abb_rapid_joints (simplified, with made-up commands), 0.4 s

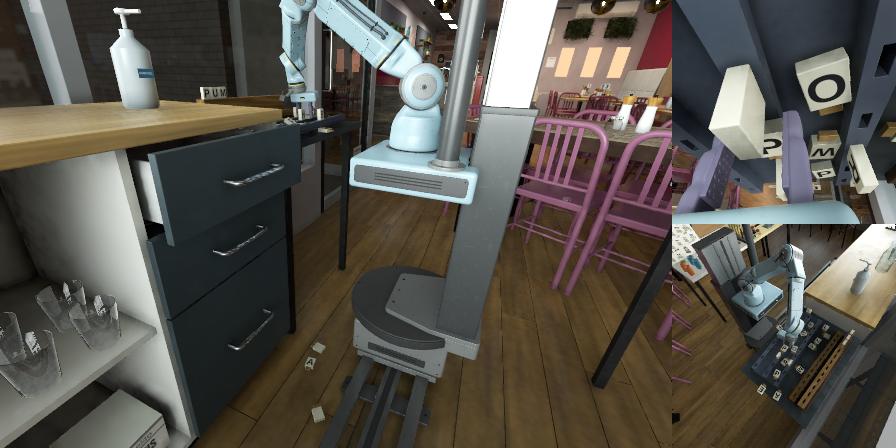R joints -19 50 -51 103 22 52 23, 552 -170 843, -4 -21 -98, 99 11 -6, 37. Torso joints 454. Base. Camera -127 988 982, 37 -83 -42, -91 -42 3
MoveAbsJ [-18.8,49.9,-51.3,102.7,22.4,51.9,23.3], v10, fine, tool0;
g_MoveTo 36.6;
Set_torso [453.8];
Set_base [0.0,0.0,0.0];

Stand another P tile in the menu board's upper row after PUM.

MoveAbsJ [-18.9,49.7,-51.4,102.9,22.3,51.9,23.3], v10, fine, tool0;
g_MoveTo 24.0;
